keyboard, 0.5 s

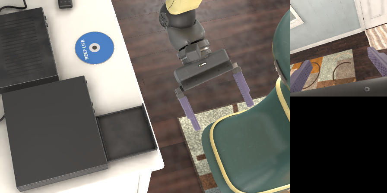R 200 796 374, 43 35 -83, -90 19 -39, 110. Camera 1096, 4 89 46, 100 -5 0

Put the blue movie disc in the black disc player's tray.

> a77 f43 w88 i10 e31 l12 x34
